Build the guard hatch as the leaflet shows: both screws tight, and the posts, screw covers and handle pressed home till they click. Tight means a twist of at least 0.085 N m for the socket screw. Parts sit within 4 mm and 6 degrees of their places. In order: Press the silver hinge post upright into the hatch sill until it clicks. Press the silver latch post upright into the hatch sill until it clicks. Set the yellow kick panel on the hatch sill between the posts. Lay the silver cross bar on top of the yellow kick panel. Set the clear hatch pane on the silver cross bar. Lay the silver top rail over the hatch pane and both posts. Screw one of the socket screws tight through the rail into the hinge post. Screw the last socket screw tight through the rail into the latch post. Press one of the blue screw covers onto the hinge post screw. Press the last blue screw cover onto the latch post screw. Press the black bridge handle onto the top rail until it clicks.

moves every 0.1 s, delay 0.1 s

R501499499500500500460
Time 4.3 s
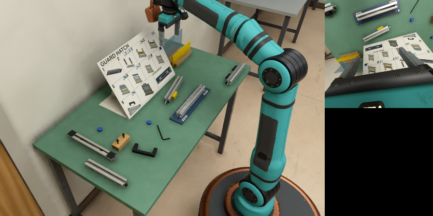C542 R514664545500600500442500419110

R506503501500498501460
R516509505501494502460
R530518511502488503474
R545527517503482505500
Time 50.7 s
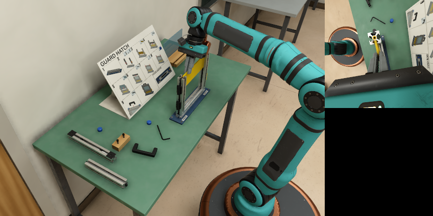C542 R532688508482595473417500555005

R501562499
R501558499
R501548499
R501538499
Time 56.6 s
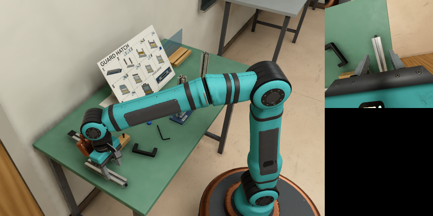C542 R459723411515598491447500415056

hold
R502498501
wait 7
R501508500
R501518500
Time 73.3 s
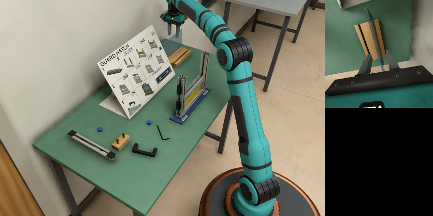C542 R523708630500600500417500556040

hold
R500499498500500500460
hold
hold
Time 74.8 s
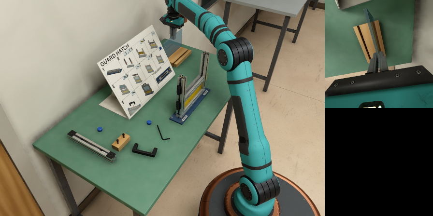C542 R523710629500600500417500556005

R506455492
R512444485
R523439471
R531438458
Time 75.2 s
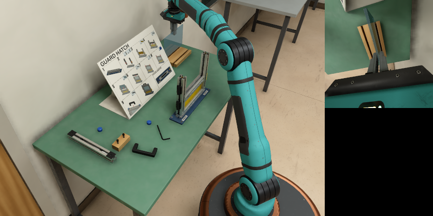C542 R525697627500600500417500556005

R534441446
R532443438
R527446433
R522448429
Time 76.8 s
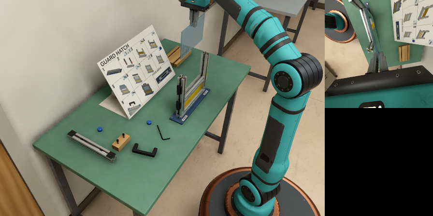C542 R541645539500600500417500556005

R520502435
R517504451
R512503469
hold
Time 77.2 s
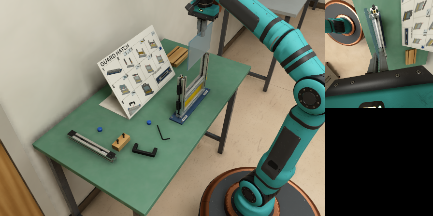C542 R546646519500600500417500556005

R503500493
hold
hold
hold
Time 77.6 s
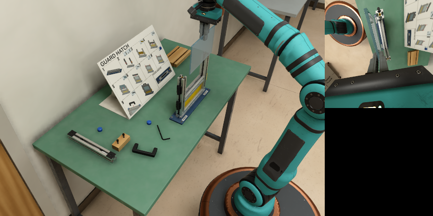C542 R547646517500600500417500556005

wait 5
R492499506499500501500
R483500512497500502500
R481505514
R484509511498500502500
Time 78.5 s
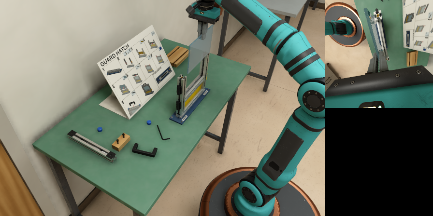C542 R544647520499600498417500556005

R492508505
hold
R499501500
hold
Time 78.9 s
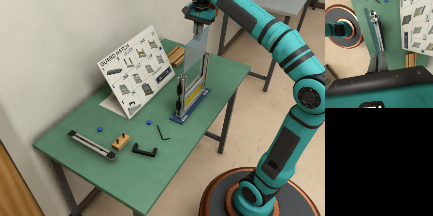C542 R542649521497600497417499556005

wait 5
R501499500
hold
hold
R501501499
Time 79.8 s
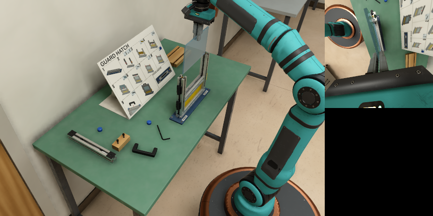C542 R541649521497600497417499556005

R501503499499500500500
R502504500
R502503501
R502502501501500500500
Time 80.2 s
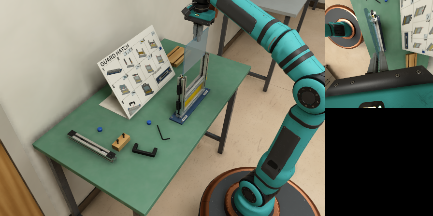C542 R542651522497600496417500556005

R501502499502500499500
R500502497503500499500
R499502496503500498500
hold
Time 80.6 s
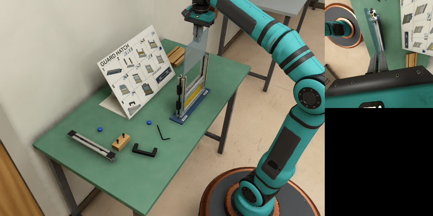C542 R542652521499600499417499556005

hold
hold
hold
R501509499
R500521499
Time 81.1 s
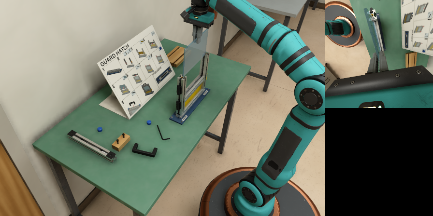C542 R541652521499600500417500556005

R500538499
R500549498
R501555498
R501555498
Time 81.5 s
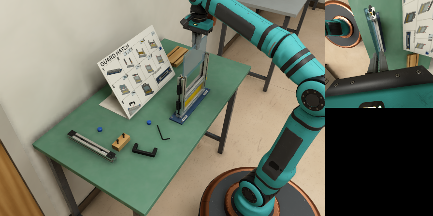C542 R541664521499600500417500556005

R501547499
R501537499
R501527499
R501519499
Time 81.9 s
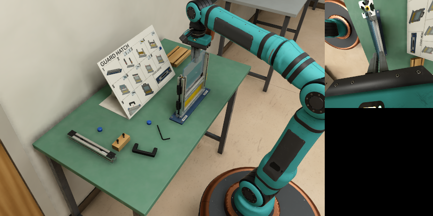C542 R541679521499600500417500556005

R501512499
hold
hold
hold
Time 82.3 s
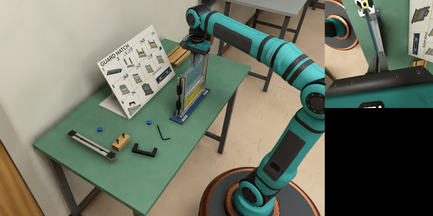C542 R541683521499600500417500556005

hold
R500499499500500500525
hold
hold
hold
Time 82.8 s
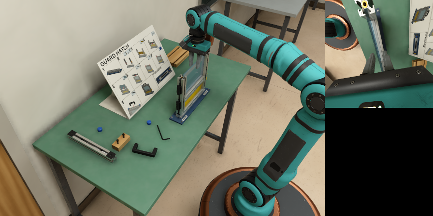C542 R541683521500600500417500556030

R501499500
hold
hold
R500486498
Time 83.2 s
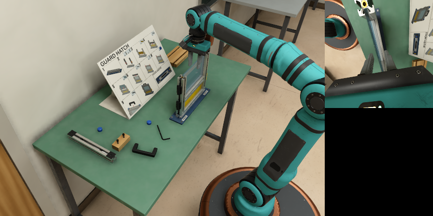C542 R541683521500600500417500556030

R495474496500500500526
R478467486
R457470475
R438480465
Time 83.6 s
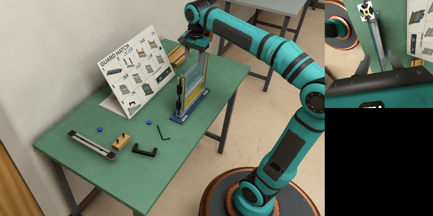C542 R536675518500600500417500556056

R427490459500499500500
R421501456500495501500
R419509455500489501500
R419518456499479501500
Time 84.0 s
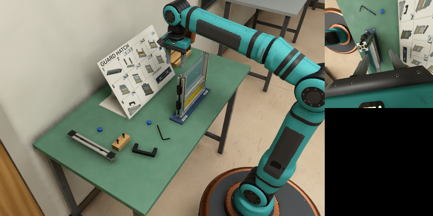C542 R513674507500600500415500552056

R420525457499470501500
R422532458499464500500
R424537459499461501500
R426540459500461501500
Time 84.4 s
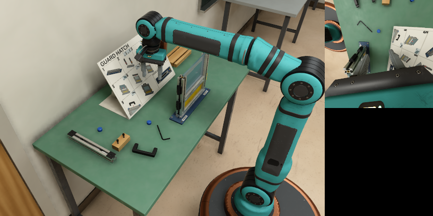C542 R489683495501600500402501521056

R427543459500461501500
R427544458500460501500
R428544458499459501500
R429544457499458501500
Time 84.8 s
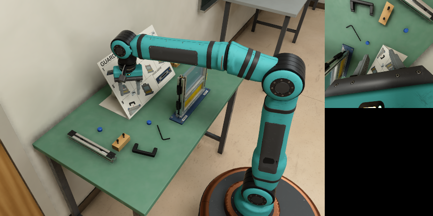C542 R466696483501600500402501480056

R430545456499458501500
R430545455500459501500
R431545455500461501500
R433544456500464501500
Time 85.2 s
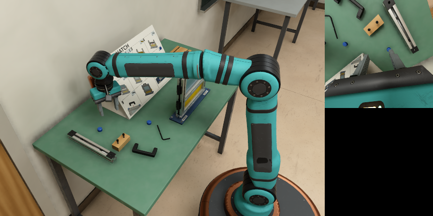C542 R444709470501600500420501440056

R437542458500468501500
R447535465499475501500
R459527473499482501500
R475517483499489501500
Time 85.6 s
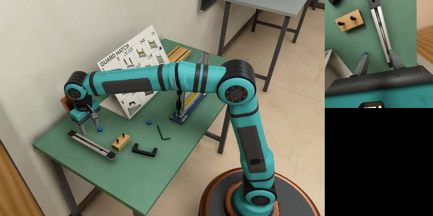C542 R426721459500600500441501420056

hold
hold
hold
R501499500500500500500
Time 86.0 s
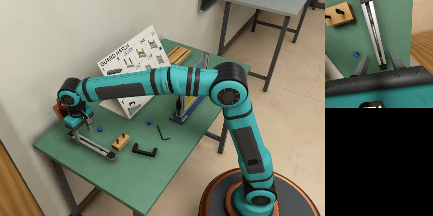C542 R423723456500600500445500417056

R501499500
hold
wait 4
R512505494
R522512488
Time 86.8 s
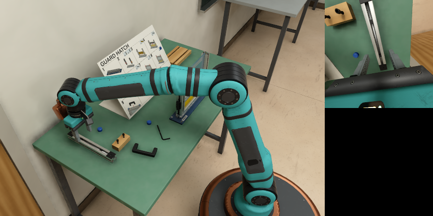C542 R423724456500600500445500417056

R529523483
R529530483
R521532488
R512529493
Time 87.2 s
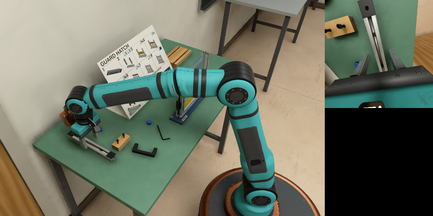C542 R431732451500600500445500417056

R506519497
hold
R502503500
R501499500500500500460
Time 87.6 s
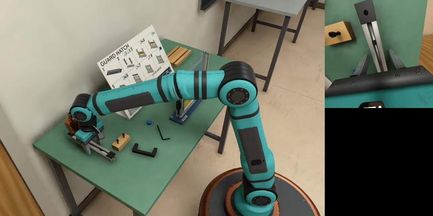C542 R432737450500600500445500417056

R501499500500500500460
R501498500500500500460
R501499500500500500470
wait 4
R501486501
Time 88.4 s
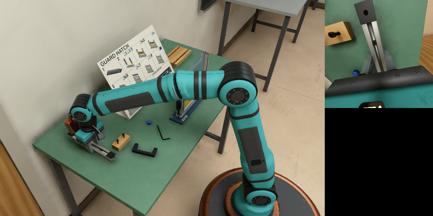C542 R432737450500600500444500417030

R503472502
R511455506500503501500
R522443510500506501500
R536440518500513501500
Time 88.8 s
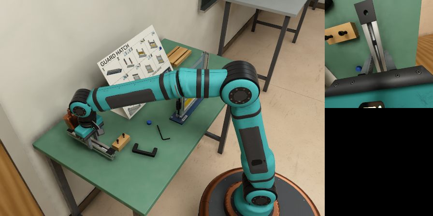C542 R434727452500600500443500418030

R548441524500520500500
R557443529500524500500
R562444531500526500500
R564444533500528500500
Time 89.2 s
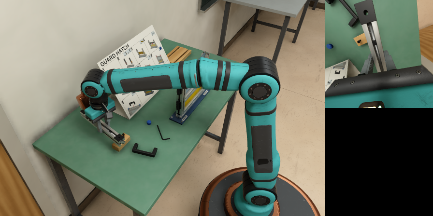C542 R450710459499600500426499433030

R566445534500529499500
R566447536500531499500
R567449538500531499500
R567452540501531499500
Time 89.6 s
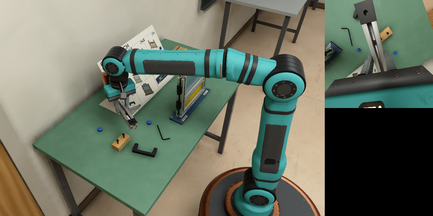C542 R469694469499600499409499459030

R568454543501530499500
R568457545501529499500
R568460547500529500500
R569463548500531500500
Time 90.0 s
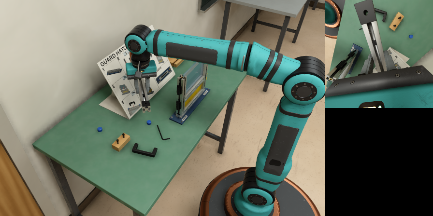C542 R490681482500600499401500490030

R570467548501533500500
R573472547501533499500
R576477545501531499500
R579483542501528499500
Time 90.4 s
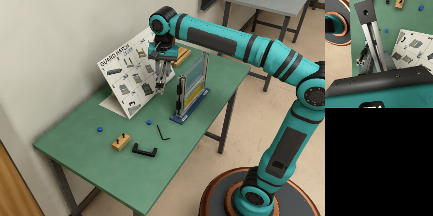C542 R512672496499600499403499524030

R581489539501525499500
R581495534501521499500
R577500529500518499500
R565502523500515499500
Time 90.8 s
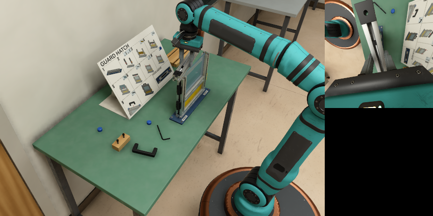C542 R536670507499600500412499547030

R551503516501511499500
R532502510501507499500
hold
hold
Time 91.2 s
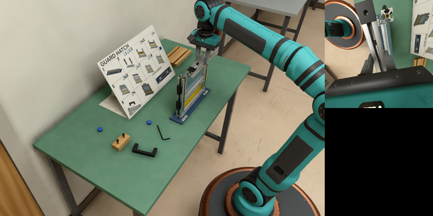C542 R548671511499600500417499555030

hold
R502499500
hold
hold
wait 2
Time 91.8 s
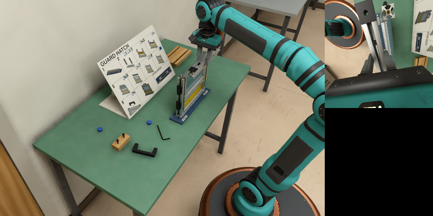C542 R549671512500600500417500555030

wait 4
R492499504
R483501510
R475503515
R472505517
R477507513
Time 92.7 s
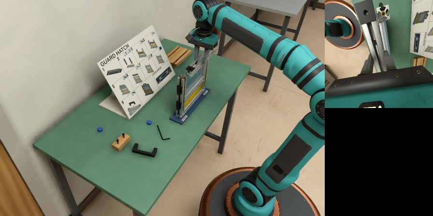C542 R544672515500600500417500555030

R485510508
R493511504
R498510501
R500506500
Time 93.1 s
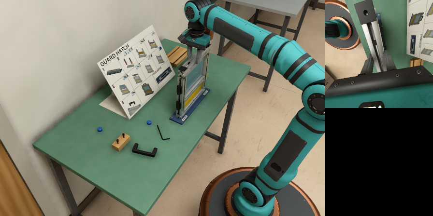C542 R539675518500600500417500555030

hold
hold
hold
hold
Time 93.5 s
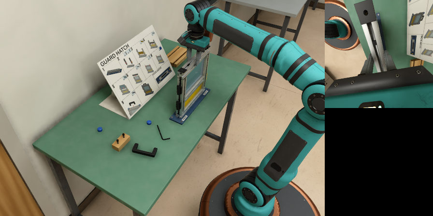C542 R539677518500600500417500555030

R501500499
R501502499
hold
hold
hold
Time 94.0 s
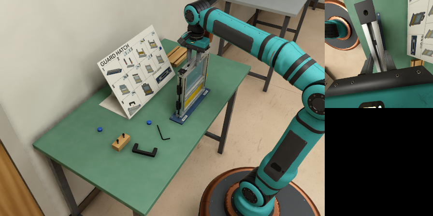C542 R539678518500600500417500555030

hold
R500499500500500500516
hold
hold
R501499499
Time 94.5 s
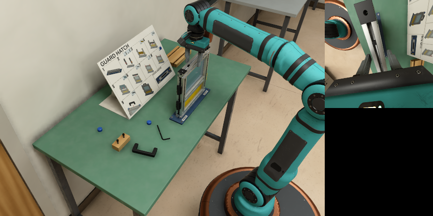C542 R539678518500600500417500555046

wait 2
R500487498
R498474496500498500500
R488465486500489500500
R476464473500478500500
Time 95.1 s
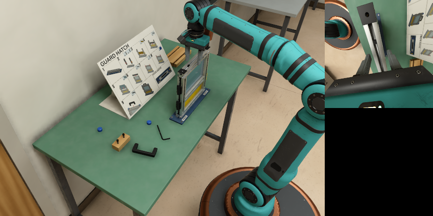C542 R538672517500600500415500553046

R461470458500467500500
R449478448500460500500
R443490445500455500500
R441501447499453500500
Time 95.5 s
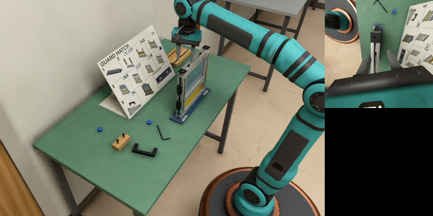C542 R525664504500600501402500518046

R443512453499451500500
R446521458499451501500
R445530461499450501500
R444538462499451501486
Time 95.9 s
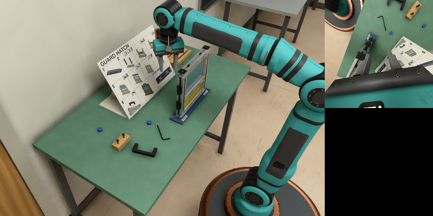C542 R507669491501600500406501467046

R443545462499451501500
R444548461499451501500
R450546463499450501500
R456544465500450501500
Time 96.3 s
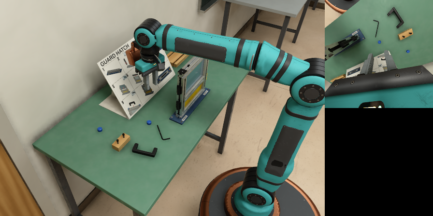C542 R490683480501600500435501424032

R459544466500450501500
R459546465500450501500
R457551463499450500500
R454555461499450500500
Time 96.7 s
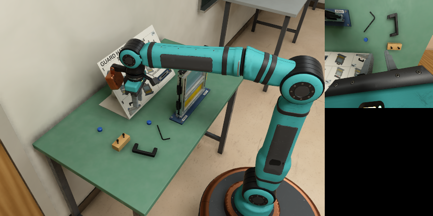C542 R477697469501600501482501402032

R453556459499453500500
R455554460499457501500
R462546466499466501500
R471536474499475501500
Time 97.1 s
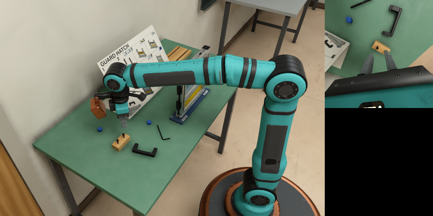C542 R462713458501600500528500404032

R482522484499484501500
R491512491
hold
hold
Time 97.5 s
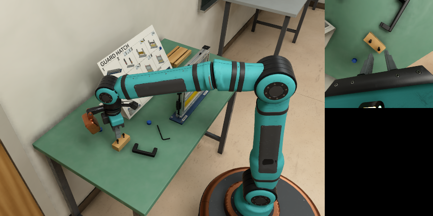C542 R458719454500600500541500409032

R501499500500500500500
R501499500
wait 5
R502511501
R502522501
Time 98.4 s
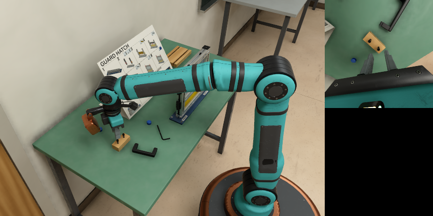C542 R457720453500600500541500409032

R502529501
R501527501
R501518501
hold
